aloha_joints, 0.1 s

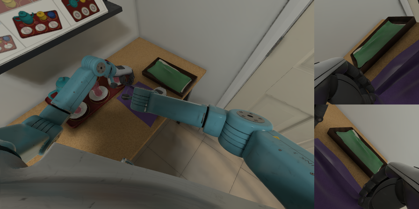R joints 58 -12 -90 71 15 -94 102, 446 102 66, 5 -2 -100, 95 -30 5, 0, tips 16 45 122, 21 58 124, 5 56 124. L joints 22 30 -13 91 41 -63 -13, 528 283 64, 4 -2 -100, -91 41 -4, 0, tips 16 -42 122, 21 -56 124, 4 -59 124. Torso joints 366. Base. Head 15 58. Camera 115 18 608, 51 14 -85, 26 -97 0
[0.391, 0.523, -0.230, 1.588, 0.721, -1.099, -0.226, 0.00, 0.016, -0.042, 0.122, 0.021, -0.056, 0.124, 0.004, -0.059, 0.124, 1.017, -0.209, -1.573, 1.234, 0.259, -1.643, 1.776, 0.00, 0.016, 0.045, 0.122, 0.021, 0.058, 0.124, 0.005, 0.056, 0.124, 0.366, 0.000, 0.000, 0.000, 0.263, 1.013]

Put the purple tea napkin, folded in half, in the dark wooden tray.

[0.392, 0.523, -0.231, 1.586, 0.722, -1.098, -0.227, 0.01, 0.016, -0.047, 0.119, 0.020, -0.051, 0.122, 0.004, -0.057, 0.123, 1.014, -0.211, -1.575, 1.229, 0.257, -1.640, 1.777, 0.00, 0.016, 0.051, 0.120, 0.020, 0.051, 0.122, 0.004, 0.055, 0.123, 0.366, 0.000, 0.000, 0.000, 0.264, 1.013]
